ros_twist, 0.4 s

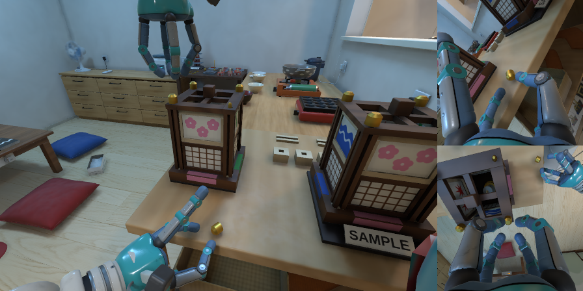R 482 -240 255, 0 0 -100, 34 94 0, 26, tips 0 -20 123, 20 0 124, 0 20 123, -20 0 123. L 320 -171 17, 1 -98 -21, -100 -1 1, 28, tips 0 21 123, 95 0 110, 0 -21 123, -92 0 112. Base. Head -41 30. Camera 145 -59 313, 66 -57 -50, -65 -76 0

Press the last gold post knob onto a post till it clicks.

right_twist: {linear: {x: 0.000, y: 0.000, z: 0.000}, angular: {x: 0.00, y: 0.00, z: 0.00}}
right_gripper: {position: 0.027}
right_thumb: {thumb_x: 0.000, thumb_y: 0.000, thumb_z: 0.000}
right_index: {index_x: 0.000, index_y: 0.000, index_z: 0.000}
right_middle: {middle_x: 0.000, middle_y: 0.000, middle_z: 0.000}
right_ring: {ring_x: 0.000, ring_y: 0.000, ring_z: 0.000}
left_twist: {linear: {x: 0.000, y: -0.060, z: -0.015}, angular: {x: -0.01, y: -0.01, z: -0.01}}
left_gripper: {position: 0.028}
left_thumb: {thumb_x: 0.000, thumb_y: 0.000, thumb_z: 0.000}
left_index: {index_x: 0.000, index_y: 0.000, index_z: 0.000}
left_middle: {middle_x: 0.000, middle_y: 0.000, middle_z: 0.000}
left_ring: {ring_x: 0.000, ring_y: 0.000, ring_z: 0.000}
cmd_vel: {linear: {x: 0.000, y: 0.000}, angular: {z: 0.000}}
head: {pan: 0.00, tilt: 0.00}
